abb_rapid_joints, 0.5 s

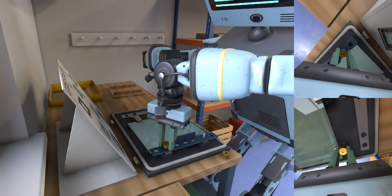R joints 116 41 -78 124 -90 99 -94, 419 -150 57, 0 0 -100, -6 -100 0, 22. L joints 135 20 -102 86 101 -82 95, 560 77 60, 2 0 -100, 51 -86 1, 22. Torso joints 309. Base. Camera 812 467 372, -41 -84 -35, -90 43 1
T_ROB_R: MoveAbsJ [116.2,40.9,-77.6,124.0,-90.2,99.1,-94.4], vmax, fine, tool0;
T_ROB_R: g_MoveTo 22.1;
T_ROB_L: MoveAbsJ [135.1,20.1,-102.4,86.2,100.7,-82.3,95.1], vmax, fine, tool0;
T_ROB_L: g_MoveTo 22.1;
Set_torso [309.0];
Set_base [0.0,0.0,0.0];

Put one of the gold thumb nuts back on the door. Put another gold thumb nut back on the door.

T_ROB_R: MoveAbsJ [114.5,40.7,-76.8,123.9,-91.3,99.4,-27.1], vmax, fine, tool0;
T_ROB_R: g_MoveTo 0.0;
T_ROB_L: MoveAbsJ [131.5,20.5,-98.4,86.0,97.4,-85.3,28.4], vmax, fine, tool0;
T_ROB_L: g_MoveTo 0.4;
Set_torso [312.2];
Set_base [0.0,0.1,0.0];
